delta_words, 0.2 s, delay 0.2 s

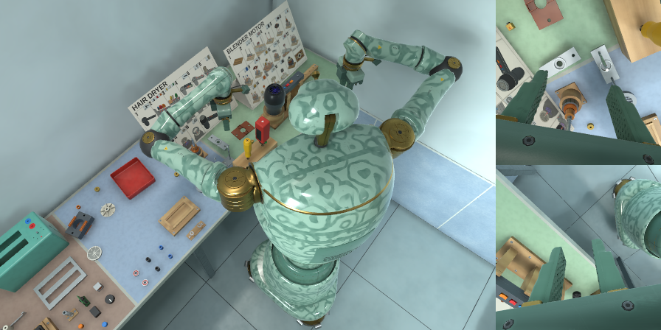R 328 983 896, 0 100 0, 32 0 -95, 30. L -121 1020 793, 0 100 1, 12 1 -99, 66. Base. Camera 2029, -3 86 50, 100 4 0

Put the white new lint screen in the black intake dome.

R right 0 tipaway 0 L left 90 down 10 near 80 tipnear 1 ccw 2 B500500500
